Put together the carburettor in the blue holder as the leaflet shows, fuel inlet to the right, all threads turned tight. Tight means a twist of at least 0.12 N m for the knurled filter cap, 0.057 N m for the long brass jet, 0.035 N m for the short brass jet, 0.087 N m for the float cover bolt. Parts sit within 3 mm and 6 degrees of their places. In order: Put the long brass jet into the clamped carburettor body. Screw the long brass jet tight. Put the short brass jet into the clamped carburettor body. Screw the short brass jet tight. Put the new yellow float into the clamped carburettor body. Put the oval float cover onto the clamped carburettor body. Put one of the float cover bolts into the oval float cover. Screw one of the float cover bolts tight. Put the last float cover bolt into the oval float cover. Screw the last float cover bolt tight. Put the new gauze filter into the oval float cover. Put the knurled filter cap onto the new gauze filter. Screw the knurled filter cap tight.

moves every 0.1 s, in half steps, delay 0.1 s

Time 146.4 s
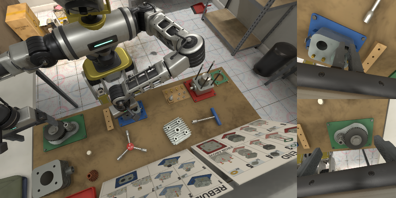C563 R398630284500600500411500453110e335598312 L472666312500600500405500468009e534586338

L493500501500612500500e496502498
L492500502499612502500
L494500503500604500500
L496500503500566500500
L499500502502524501510
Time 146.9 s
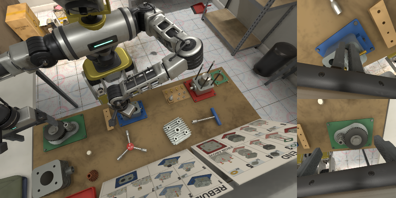C563 R398630284500600500411500453110e335598312 L471666312501600500421501561009e534588337

L500500500502502501505
L500500500500492500500
L503500499500454500500e497490501
L505500498500412500500
L508500498500392500500
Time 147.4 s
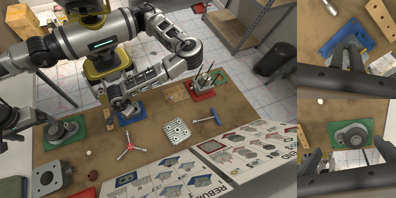C563 R398630284500600500411500453110e335598312 L471666312500600500411500545014e534587338

L508500498500388500500
L507500499500388500500e501488503
L508500502498388499500
L506500506498388499500
L506500506500388500500
